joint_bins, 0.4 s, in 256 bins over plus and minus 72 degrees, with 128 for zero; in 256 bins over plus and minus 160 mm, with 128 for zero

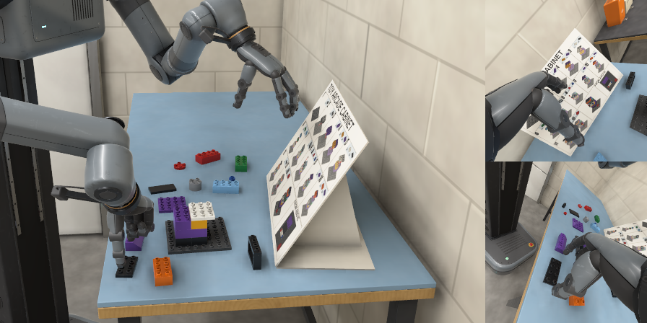R joints 23 67 -52 109 98 -57 -78, 402 -215 51, 0 0 -100, -25 97 0, 47, tips 17 3 123, 27 90 124, 6 44 75, -13 40 67. L joints 17 23 -30 123 6 -95 41, 528 121 248, 0 0 -100, -100 0 0, 96, tips 17 13 122, 29 -106 123, 6 -107 125, -18 -107 121. Torso joints 794. Base. Camera 954 -977 617, -36 85 -39, 92 40 2

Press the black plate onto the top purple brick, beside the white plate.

134 116 122 113 128 117 132 124 128 128 128 128 128 128 128 128 128 128 128 128 128 128 128 128 128 128 128 255 128 128 128 128 128 128 128 128 128 128 128 128 128 128 128 128
